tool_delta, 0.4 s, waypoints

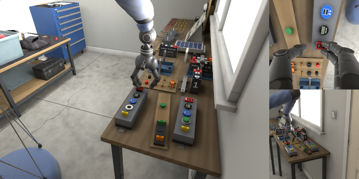R 58 484 753, 0 100 1, -94 0 33, 46, tips 0 -35 176, 15 33 178, -15 34 178. Base. Camera 585, 0 56 83, 100 0 0

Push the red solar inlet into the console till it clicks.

R502499515500500500501t500499500i500500500m500500500 B500500500
